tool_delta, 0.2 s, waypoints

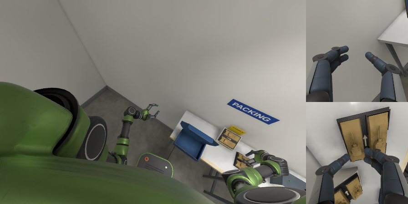R 733 911 60, -10 100 0, -66 -6 -75, 32, tips 0 -25 146, 12 25 147, -12 23 146. L 32 764 418, 82 15 55, 30 71 -64, 40, tips 0 29 146, 12 -28 146, -12 -28 146. Base. Camera 964, 0 84 54, 100 0 0

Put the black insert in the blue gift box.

R506507484496501470542t500476500i500525500m500525500 L500500500500500500501t500500500i500500500m500500500 B500500500
